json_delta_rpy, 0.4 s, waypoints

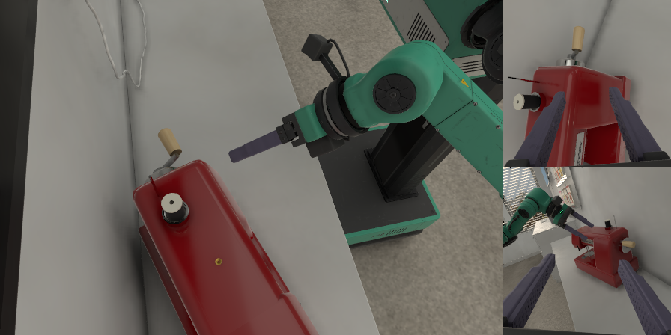R 351 -164 368, 31 95 -7, 87 -32 -37, 80. L 467 216 302, 61 -24 -75, -76 -45 -47, 55. Camera 545 488 766, -13 -46 -88, -98 22 3

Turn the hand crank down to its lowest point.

{"right": {"position": {"x": -0.3, "y": 0.2, "z": 0.0}, "rotation": {"roll": 0.0, "pitch": -0.1, "yaw": 0.0}}, "left": {"position": {"x": 10.8, "y": -14.9, "z": 0.3}, "rotation": {"roll": 3.8, "pitch": 1.3, "yaw": 1.2}}}
